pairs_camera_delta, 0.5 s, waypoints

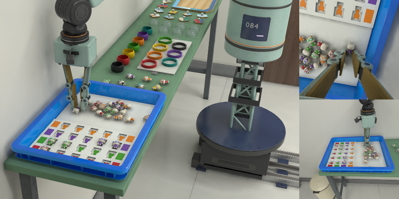R -245 11 1557, -3 86 52, -97 -14 18, 21. Camera 847, 3 -86 -51

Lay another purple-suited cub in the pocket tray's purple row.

position x=-9 y=-12 z=-32 rotation rx=-0.4 ry=+9.9 rz=+6.0 grip=+10
